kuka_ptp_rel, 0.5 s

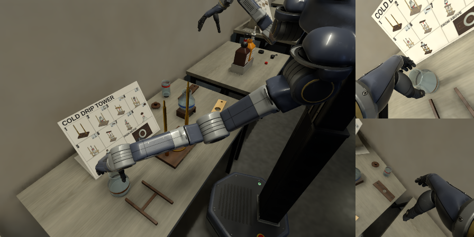R joints 86 70 -50 85 72 -90 -15, 434 -531 395, 0 0 -100, 100 0 0, 96, tips 15 -12 123, 21 106 124, 4 106 125, -13 107 122, -28 104 102. L joints 7 48 42 40 3 -61 -64, 645 340 91, 0 1 -100, -94 34 0, 76, tips 15 -1 124, 21 -92 125, 4 -93 125, -12 -93 122, -27 -90 109. Torso joints 677. Base. Camera 279 718 794, 20 -72 -66, -96 -27 0

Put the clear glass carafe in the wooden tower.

L: PTP_REL {A1 0.05, A2 -0.01, A3 -0.01, A4 -0.16, A5 0.04, A6 0.15, A7 -0.06}
L: GRIP(42.7)
L: SET_thumb({thumb_x 1.5, thumb_y -21.1, thumb_z -0.4})
L: SET_index({index_x 0.0, index_y 15.2, index_z 0.0})
L: SET_middle({middle_x 0.1, middle_y 12.7, middle_z -0.4})
